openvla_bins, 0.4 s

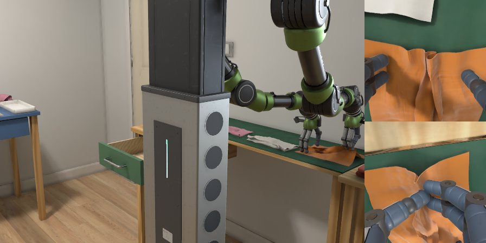R 701 105 1640, -1 97 23, -79 14 -60, 0, tips 0 -3 140, 12 6 143, -12 7 144. L 581 112 1782, 6 96 28, 75 -23 62, 89, tips 0 54 145, 12 -52 146, -12 -53 146. Base. Camera 1337, 0 -97 -24

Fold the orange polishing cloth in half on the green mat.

128 128 128 128 128 128 0 128 128 128 128 128 128 128 128 128 121 130 122 128 128 128 184 128 128 128 128 127 129 128 127 128 128 128 128
